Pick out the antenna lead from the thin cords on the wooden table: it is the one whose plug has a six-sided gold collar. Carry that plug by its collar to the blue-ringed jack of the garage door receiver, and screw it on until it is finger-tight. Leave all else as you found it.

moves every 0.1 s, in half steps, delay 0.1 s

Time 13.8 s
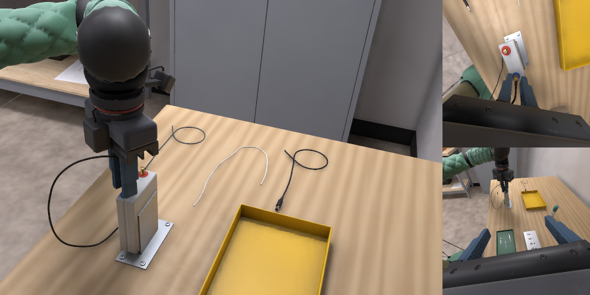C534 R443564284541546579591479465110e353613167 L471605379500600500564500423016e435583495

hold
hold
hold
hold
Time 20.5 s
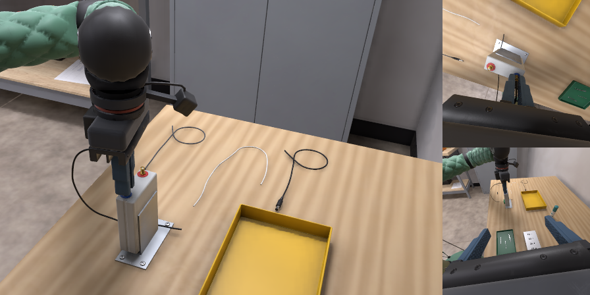C534 R443564284541546579591479465110e354613167 L471605379499600500476500403008e435585495

L499498499499612499500e506510492
L499498499499612499500
L499498499500610500500
L499498499500614500500e506506492
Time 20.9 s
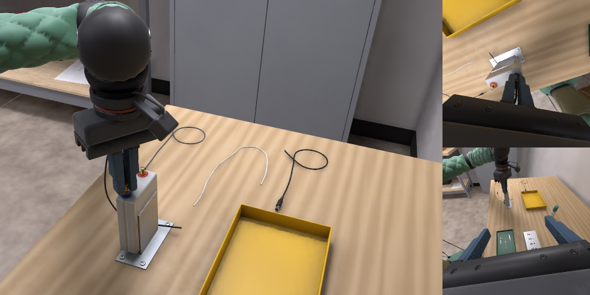C534 R443564285541546579591479465110e354613167 L471605379500600500413500450008e435586494

L499498499500610500500
L497498500500612500500
L497498500500612500500
L496498498499612501510
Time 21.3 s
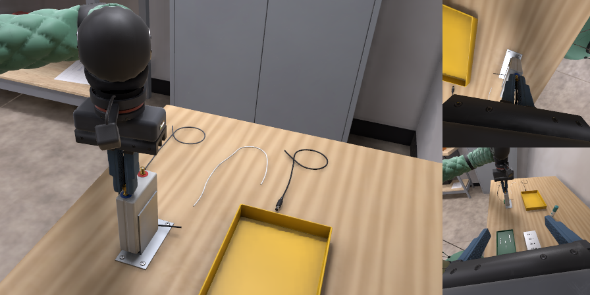C534 R443564285541546579591479465110e353613166 L471605379500600501404500529008e435587494

L496498498499586501507e506508492
L496498498500540500500
hold
hold
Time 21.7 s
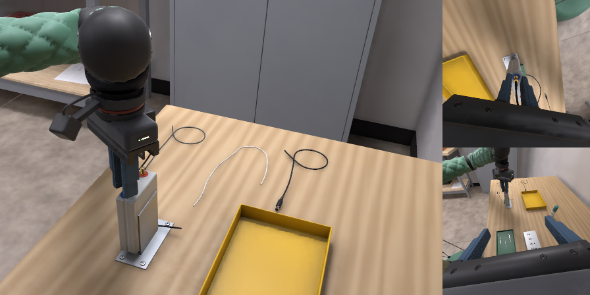C534 R443564285541546579591479465110e354613167 L471606379500600500436500577015e436589494

L499498501500472500500
L499498501500428500500
L499496501500398500500e503494497
L499496499500390500500
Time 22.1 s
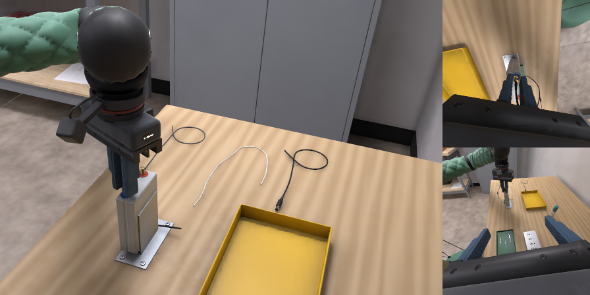C534 R443564284541546579591479465110e354613167 L471606379500600500420500560015e436589494

L497496500500390500500
L497498500500388500500
L499498501500388500500e501494499
L497498500500390500500
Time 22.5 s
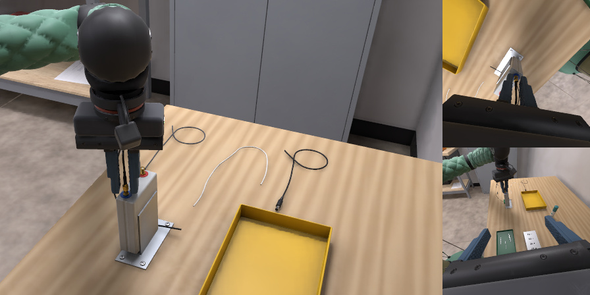C534 R443564284541546579591479465110e354613167 L471606379500600500401500483015e435587494

L497496500500388500500
L499498499500388500500
L499496499500390500500e504494496
L497496500501390499500
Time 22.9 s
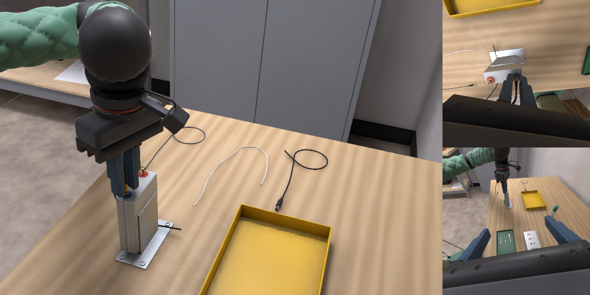C534 R443564284541546579591479465110e353613167 L471606379500600500445500416015e435586494

L499496501501388499500
L497496500499390499500
L497498500499390499500e501494499
L497498500500400500485
